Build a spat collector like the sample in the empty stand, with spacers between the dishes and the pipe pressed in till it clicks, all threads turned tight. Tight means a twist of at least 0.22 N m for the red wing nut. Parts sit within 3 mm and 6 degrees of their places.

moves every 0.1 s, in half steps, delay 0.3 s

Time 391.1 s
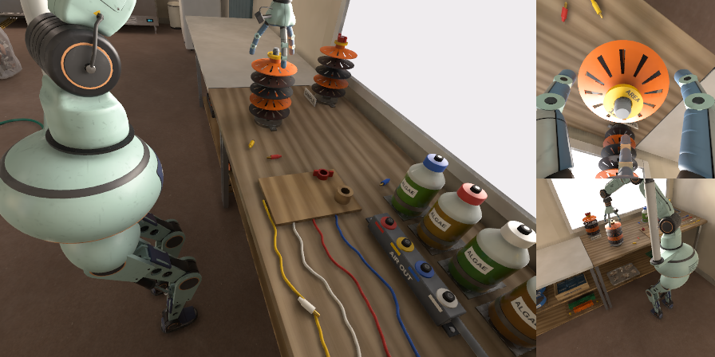C542 R518567482500600500472500596142t500418646i571540647m429541647e463474423

R524464425t500506499i491495499m509495499
R533464403t500505499i491495499m509495499
R540462393t500505500i491495500m509495500
R548464390t500506500i490494500m510494500
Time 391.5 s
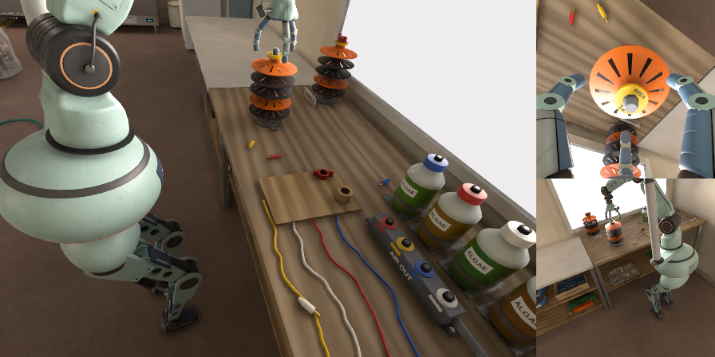C542 R520560475500600500472500596122t500431647i560535647m440535647e461470416

R555468392497502500500t500507500i489494500m511494500
R562476395497506500500t500508500i490494500m510494500
R564484395497508500500t500508500i490494500m510494500
R566498394498508501500t500508500i490494500m510494500
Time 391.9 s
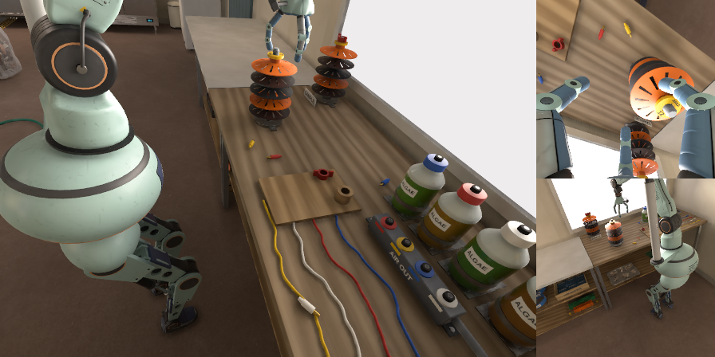C542 R529553451500600501472499596099t500438647i548528647m452528647e460465405

R563514396500510500500t500508500i490494500m510494500
R561540400499512498500t500508500i490494500m510494500
R555560412499510498500t500512500i496497500m505497500
R547582426497510500500t500512500i496498500m504498500
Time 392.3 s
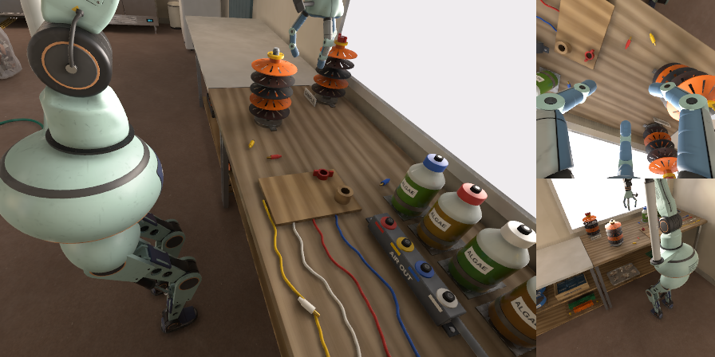C542 R543550428499600501478499597074t500448647i536521647m464521647e466466399

R538598437497512500500t500512500m502499500
R528610454499512498500t500502499i494497499m505497499
R521618465499510498500t500506498i488493496m511493496
R515620477499508498500t500504499i497498499m504498499
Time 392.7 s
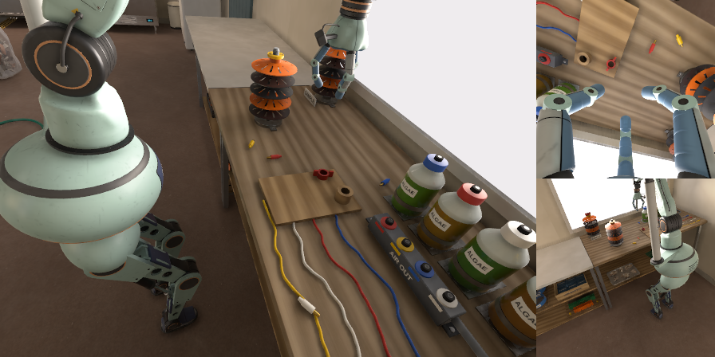C542 R554565410499600500486500599054t500462647i529517647m471517647e477473395

R510620483500508497500t500510498i492496497m508495497
R504608489500506497500t500500501i507504502m494504502
R501596494500504500500
R500570500
